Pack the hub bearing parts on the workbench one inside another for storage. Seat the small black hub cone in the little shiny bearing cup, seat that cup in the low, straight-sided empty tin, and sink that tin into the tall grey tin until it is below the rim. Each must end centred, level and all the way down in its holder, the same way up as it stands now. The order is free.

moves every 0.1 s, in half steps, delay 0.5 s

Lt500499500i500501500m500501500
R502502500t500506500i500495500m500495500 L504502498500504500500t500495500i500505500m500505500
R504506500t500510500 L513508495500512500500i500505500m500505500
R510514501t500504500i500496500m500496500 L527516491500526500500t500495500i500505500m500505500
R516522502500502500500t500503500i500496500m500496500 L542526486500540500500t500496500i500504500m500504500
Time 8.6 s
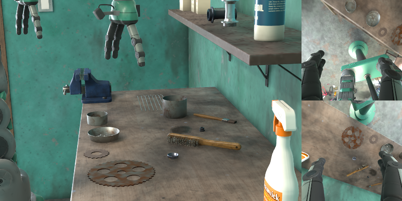C515 R478555577500600500444500583126t500425646i512574647m488574647e421479550 L398546658500600500556500417126t500575645i512426647m488426647e348480620

R524534502i500496500m500496500 L558538482500556500500t500496500i500504500m500504500
R532542503500502498500t500502500 L573546477500570500500i500503500m500503500
R536550504498502498500t500503501i500498501m500498501 L579552474500576500500t500498501
R536556504498504500500t500513502i500490502m500490502 L577552472500576500500t500489503i500509502m500509502
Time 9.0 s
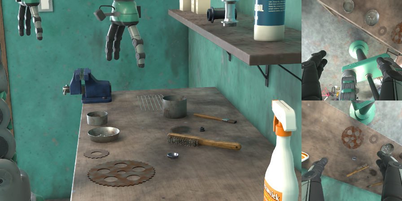C515 R479556577500600500444500583119t500433646i512569647m488569647e422479550 L400547657500600500550500414122t500570646i512431647m488431647e349480621

R536552506t500501500i500499500m500499500 L569546475500566498500t500499500i500501500m500501500
R530542505500502498500t500507501i500494501m500494501 L556538482500554498500t500493501i500506501m500506501
R524532502500502498500t500495499i500504499m500504499 L542528486500542498500t500505498i500496499m500496499
R518524502t500495498i500504498m500504498 L533522487500532500500
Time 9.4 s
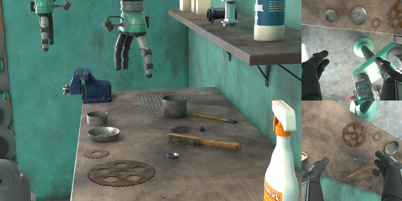C515 R484563578500600500445501584113t500434646i512565647m488565647e427482552 L414556652499600500507500400113t500566646i512436647m488436647e358483622

R514520501 L538526486500536500500
R514520501i500502499m500502499 L548534485500548500500
R518526502500502500500 L562544480500560500500
R522532502 L573552475500570500500
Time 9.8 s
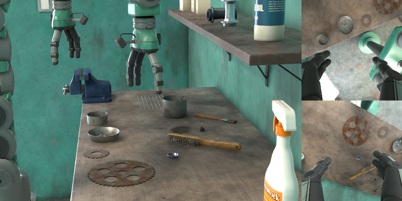C515 R491573579500600499447501585103t500440647i512560648m488560648e435486555 L427565648499600501464500407104t500561647i512440648m488440648e370489622

R524536504500502498500 L579556472500576500500
R524536504500502498500 L581556472500578500500
R518530502 L573550475500570500500
R512522501500502500500e513510513 L560546480500560500500
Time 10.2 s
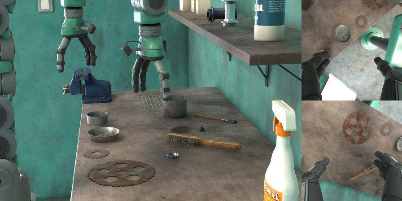C515 R495579579500600499447501585111t500435645i512564647m488564647e440488556 L437572644499600501433500426112t500565646i512436647m488436647e378493622

R512520501 L548534485500546498500
R514522501 L533526487500534500500
R518530502 L531524487500534500500
R524540502498502498500 L542530486500540500500
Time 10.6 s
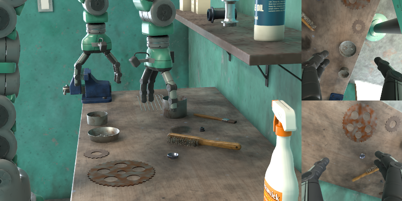C515 R500587580501600498449502586112t500435645i512564647m488564647e446491558 L455584638498600502404499474112t500565646i512436647m488436647e394503622

R530550503 L556542482500552500500
R536556504500504498500 L569552477500566502500
R538556504500504498500 L575556473500572502500
R534554503 L579560476498574500500
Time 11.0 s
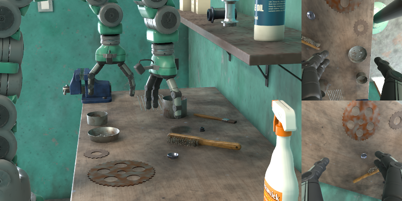C515 R503592580501600498449502586112t500435645i512564647m488564647e449494560 L464591634498600502400498507112t500565646i512436647m488436647e404510621

R528546503500502500500 L571554477498568500500
R524534504500502498500 L556546480500558500500
R516524504 L544534486500542500500
R508516501 L529520493500526500500e526538499
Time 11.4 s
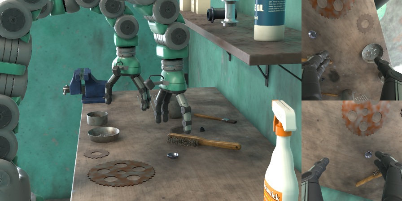C515 R510603581501600498452503587112t500435645i512564647m488564647e458499562 L477601630497600503413496549112t500565646i512436647m488436647e415521619

R504510500 L513512495500514500500
hold
R500500500 L502500502
hold
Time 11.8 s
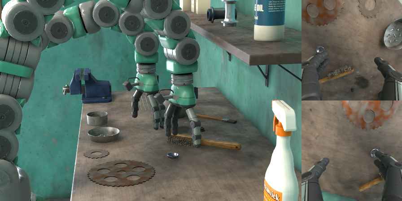C515 R516612581502600497453503588112t500435645i512564647m488564647e466505565 L492612625498600503445496584112t500565646i512436647m488436647e429538619

hold
R502504500 L502506500
R504514502 L506514499
R508530505 L513530495
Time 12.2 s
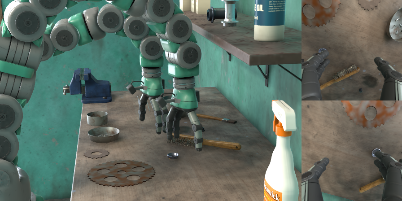C515 R517614581502600497453503588112t500435645i512564647m488564647e468507565 L494614624498600504453496588112t500565646i512436647m488436647e433544618

R513548507 L519550494
R514554505 L517558494
R508552503 L513554495
R504542502 L506540497
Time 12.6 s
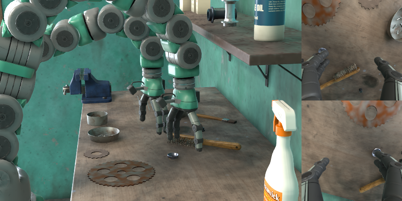C515 R517615581502600497453503588112t500435645i512564647m488564647e468507565 L495615624498600504453496588112t500565646i512436647m488436647e433545618

R502530502 L502528498
R500516502 L502516498
R496506504 L502506496
R495500506 L503500494
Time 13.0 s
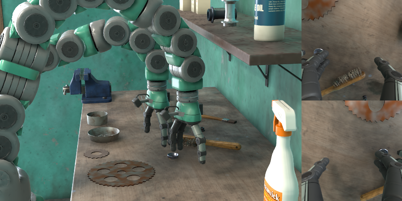C515 R520625583502600497453503588112t500435645i512564647m488564647e474512567 L498625623498600504453496588112t500565646i512436647m488436647e437552618

R495500506 L503498492
L503498494
L502500496
Ri500501500 L502500498498500500500
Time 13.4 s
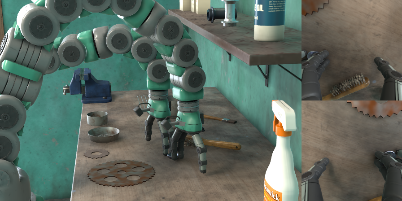C515 R520631583502600497453503588112t500435645i512564647m488564647e477516569 L499631622498600504453496588112t500565646i512436647m488436647e438555618

Ri500502500m500502500 Li500498499
L500502500i500497499m500498499
hold
R500494502i500502499m500503499 L500494500
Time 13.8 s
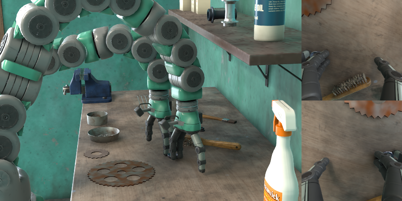C515 R519631584502600497453503588110t500435645i512563647m488563647e476516569 L499630621498600504453496588111t500565646i512437647m488437647e438556617

R498482502 L500482498i500496499m500497499
R495464506i500502499 L496464504
R493448513m500501500 L489448513500498500500i500499500m500499500e490468501
R485450531500496500500i500499500m500499500 L475450530500494500500i500501500m500501500e479450512
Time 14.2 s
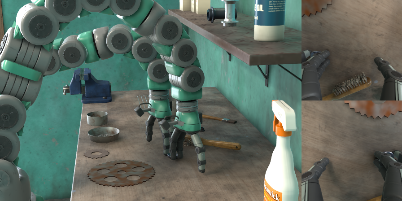C515 R519631584502600497453503588111t500435645i512563647m488563647e476516569 L500631621498600503453497588111t500565646i512438647m488437647e438556618

R471464551500492500500 L459464548500492500500
R459480570500490500500e462488554 L447480563500492500500
R454492582500490500500 L440492572500490502500
R449496585500490500500 L434496578500488502500
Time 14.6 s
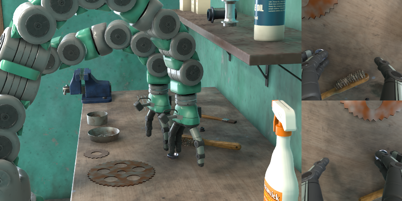C515 R519626585502600497453503588113t500435645i512565646m488565646e474514569 L499626621499600503453497588113t500565646i512435646m488435646e438555618

R449498587500488502500 L432496578500488500500
R449498589500488502500 L434498578502488500500
R449498589502488500500 L434496580502488500500
R447498589502488500500 L434500580500488500500
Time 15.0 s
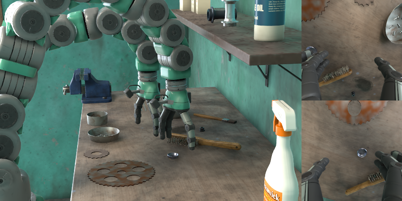C515 R513618595502600497448504585112t500435645i512564646m488564646e466509576 L491618631499600503449497586113t500565646i512436646m488436646e430541622

R447500587500488500500 L434496578500488502500
R447500587500488500500 L434498578500488502500
R447500587502488502500 L436500578500488500500
R447500587502488502500 L434500578502488500500
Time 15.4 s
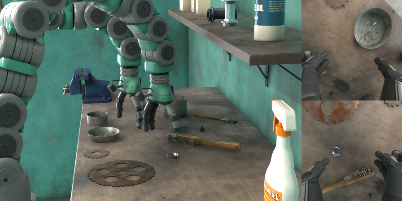C515 R500618617502600496440504580112t500435645i512564646m488564646e458509590 L475618650498600503440497580112t500565646i512436646m488436646e419531631

R447500589502488500500 L434496576502488502500
R447498589500488500500 L434496578500488502500
R447498589500488500500 L434500578500488500500
R447500589502490500500 L434500576500488500500
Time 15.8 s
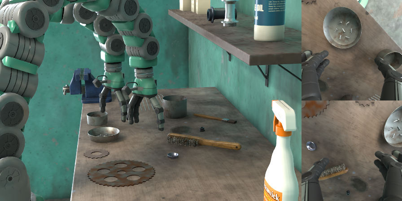C515 R490617634503600497434504575112t500435645i512564646m488564646e450510603 L462617666498600502434497575112t500565646i512436646m488436646e409525642

R445502589502488500500 L436500576500488502500
R449504583502488500500 L440502572502490500500
R456504576502490500500 L447506565502492500500
R466508557500494500500 L459504550500492500500
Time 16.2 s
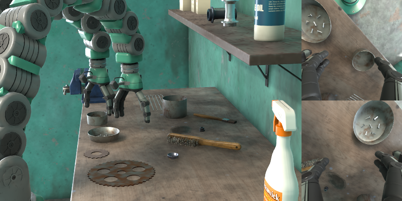C515 R477617657503600497427504568112t500435645i512564646m488564646e443513616 L446617685498600502426497568112t500565646i512436646m488436646e399522653

R476506538502496500500 L473504531500494500500
R488502519502496500500 L484502516
R495500506
hold
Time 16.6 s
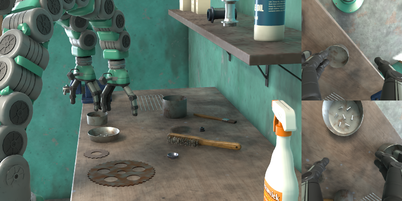C515 R467617674503600497421504562112t500435645i512564646m488564646e436517628 L434617700498600502421497562112t500565646i512436646m488436646e389521664

R500500500
L500500500
R503498494 L504498496
R508494485500502502500 L509494489
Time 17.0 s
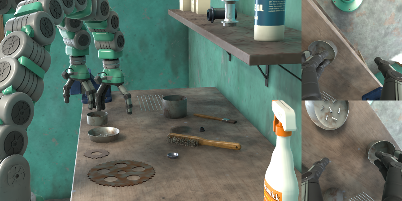C515 R462618683503600498419504559112t500435645i512564646m488564646e433520634 L427618708498600502419497559112t500565646i512436646m488436646e385521670

R519488470500504502500 L521490476500504500500
R531484449500508500500 L532484459500508500500
R541482430500510500500e511474453 L546482442500510500500
R549484416500510500500 L557484431500510500500
R551488409498512500500 L560488428500510500500
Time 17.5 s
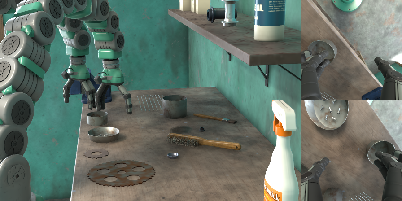C515 R462618683503600498419504558112t500435645i512564646m488564646e433520634 L427618708498600502419497559112t500565646i512436646m488436646e385521670

R553494409498512500500 L560494424500512500500
R553498409498512500500 L560498424500512500500
R554498407500512500500 L560500424500512500500
R553496409500512500500 L560500424498512500500
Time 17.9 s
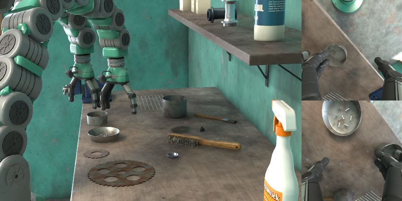C515 R468615672502600498422503563112t500435645i512564646m488564646e436516626 L434615699497600502422497563112t500565646i512436646m488436646e389519663

R551500409498512500500 L562500424498512500500
R551498409498512498500 L564498426500512500500
R553496409498512498500 L564498426500512500500
R551498409498512500500 L562498424498512500500
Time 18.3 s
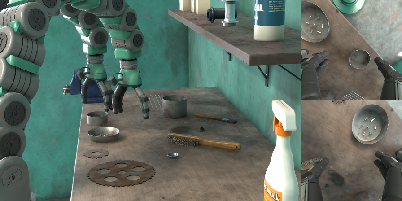C515 R479614652502600498428503569112t500435645i512564646m488564646e442511613 L447613683498600503428496569112t500565646i512436646m488436646e398519652

R550500407498512500500 L562498424500512498500
R550498407498512500500 L562500424500512498500
R549498409500512500500e532496445 L562500424498512500500
R549500409500512500500 L564498424498512500500
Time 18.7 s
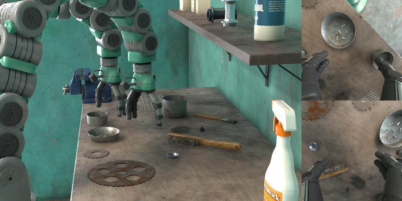C515 R490613631502600498435503576112t500435645i512564646m488564646e449507598 L461613666497600503435496575112t500565646i512436646m488436646e407522641

R551502409498512500500 L564502424500512498500
R549502415498510500500 L560504428500510498500
R542504424498510500500 L555506435500510500500
R532506441498508500500 L541508452500508500500e537544474
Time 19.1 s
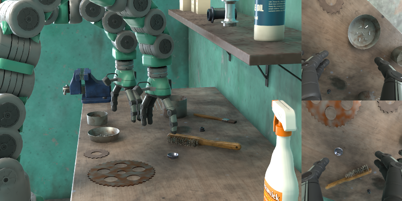C515 R501613611502600498442503581112t500435645i512564646m488564646e457506584 L474613648498600503442496581112t500565646i512436646m488436646e417527631

R520506462 L527506469
R510502479500502500500 L514504483498502500500
L507500495
hold
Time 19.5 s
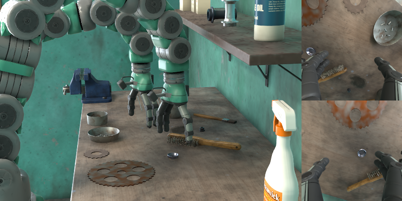C515 R512613591501600498449503586112t500435645i512564646m488564646e464506571 L488613632498600503449496586112t500565646i512436646m488436646e427536623

hold
hold
R502510502 L504510500
R506522505 L508522499
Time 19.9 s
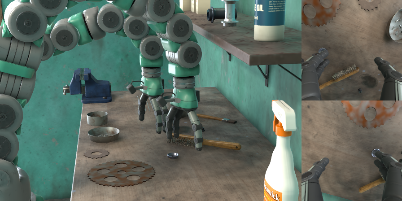C515 R517614581501600497453503588112t500435645i512564646m488564646e469507565 L494614624498600503452496588112t500565646i512436646m488436646e433544619

R509540507 L515540495
R513552509500500498500 L519554494
R511556509 L517558496
R506552505 L510550499
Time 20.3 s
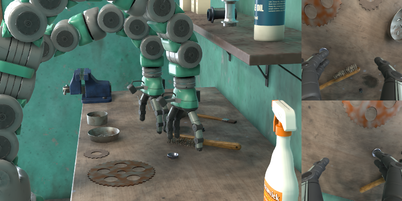C515 R517614581501600497453503588112t500435645i512564646m488564646e468507565 L495614624498600503453497588112t500565646i512436646m488436646e433545619

R504538500 L504538498
R502524500 L500524498
R498512504 L502512496
R495504506 L503502494
